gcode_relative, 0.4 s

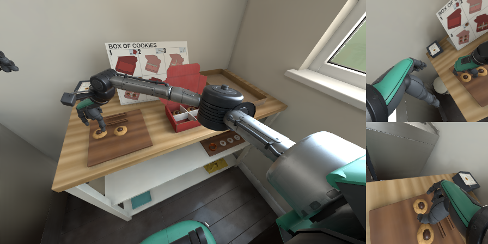R 567 170 62, -14 11 -98, 64 77 0, 43, tips 15 7 124, 15 87 125, 6 44 74, -10 40 66, -21 39 60. L 543 278 284, 1 -1 -100, -100 0 -1, 96, tips 15 12 123, 21 -106 124, 4 -106 125, -13 -107 122, -28 -104 102. Base. Camera 144 -30 429, 65 -27 -71, -34 -94 5

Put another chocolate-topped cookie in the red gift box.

T1 G91 G1 X-0.6 Y-1.6 Z-19.5 A0.0 B0.0 C0.0 S36.7
T1 M100 (thumb) -0.1 6.1 0.2
T1 M100 (index) 0.0 -5.2 0.0
